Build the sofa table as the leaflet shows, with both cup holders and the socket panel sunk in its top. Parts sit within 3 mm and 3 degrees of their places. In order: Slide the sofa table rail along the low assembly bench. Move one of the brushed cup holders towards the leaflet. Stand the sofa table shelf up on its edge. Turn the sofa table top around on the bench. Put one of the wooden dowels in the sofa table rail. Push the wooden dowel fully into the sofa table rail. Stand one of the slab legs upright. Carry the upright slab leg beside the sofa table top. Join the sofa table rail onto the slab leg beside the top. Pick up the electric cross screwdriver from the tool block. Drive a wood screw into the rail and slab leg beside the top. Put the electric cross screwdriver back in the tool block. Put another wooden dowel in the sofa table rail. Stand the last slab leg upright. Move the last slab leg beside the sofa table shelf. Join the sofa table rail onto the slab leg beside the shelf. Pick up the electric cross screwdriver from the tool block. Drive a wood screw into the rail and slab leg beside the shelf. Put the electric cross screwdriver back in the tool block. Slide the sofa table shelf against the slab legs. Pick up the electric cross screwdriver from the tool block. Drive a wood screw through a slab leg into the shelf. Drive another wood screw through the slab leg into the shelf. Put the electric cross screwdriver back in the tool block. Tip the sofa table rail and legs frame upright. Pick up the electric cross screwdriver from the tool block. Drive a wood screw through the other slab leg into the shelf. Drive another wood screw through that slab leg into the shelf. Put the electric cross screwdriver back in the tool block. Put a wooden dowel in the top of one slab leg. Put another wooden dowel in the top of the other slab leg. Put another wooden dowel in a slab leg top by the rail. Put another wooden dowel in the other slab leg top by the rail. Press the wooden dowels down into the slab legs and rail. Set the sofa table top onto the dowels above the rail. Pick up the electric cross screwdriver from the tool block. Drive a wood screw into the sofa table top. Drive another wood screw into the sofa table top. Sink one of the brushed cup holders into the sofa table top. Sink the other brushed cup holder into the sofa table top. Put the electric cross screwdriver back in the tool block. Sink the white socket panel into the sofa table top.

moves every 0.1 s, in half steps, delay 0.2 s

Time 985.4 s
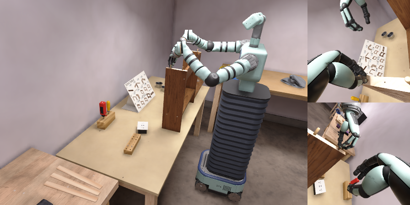C528 R544614667479596482427473437022t513522604i518556605m503557605e625608728 L534622630490599511539514409000t513466604i518456605m503450606e592619561

Lt500510500
Lt500508501i500492501m500497500
Lt500505500
hold
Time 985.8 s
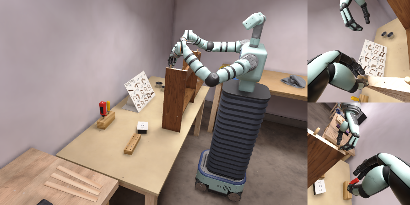C528 R544614667479596482427473437022t513522604i518556605m503557605e625608728 L534622630490599511539514409015t513473604i518447604m503444605e592619561

hold
hold
hold
L504486501
L504474501
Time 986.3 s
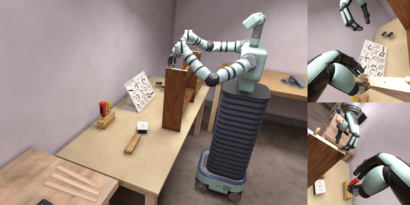C528 R544614667479596482427473437022t513522604i518556605m503557605e625608728 L534622630490599511539514409022t513478604i518444605m503443606e592619561

L504460501
L504452501
L504456501
L506468502
